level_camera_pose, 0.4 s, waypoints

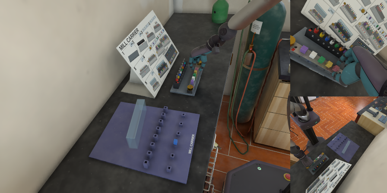R 186 623 849, -2 100 2, -92 -3 40, 11, tips 15 28 124, 15 65 125, 6 43 68, -10 41 60, -22 41 54. Base. Camera 673, -9 68 73, 99 13 0
R547656462498600502408497540011t500500500i500500500m500500500r500500500l500500500 B500500500

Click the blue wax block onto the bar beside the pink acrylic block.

R544648456498600502408497539011t500500501m500500504r500500504l500500503
